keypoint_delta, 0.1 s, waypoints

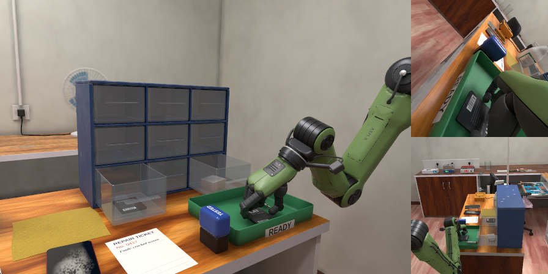R 132 274 592, -14 96 23, -88 -1 -48, 33, tips 16 14 109, 16 79 108, 6 44 70, -10 41 62. Camera 280, 1 16 99, 100 -4 0

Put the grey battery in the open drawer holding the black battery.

R500496501486499493512499507t500507498i500493498m500500498r500500500
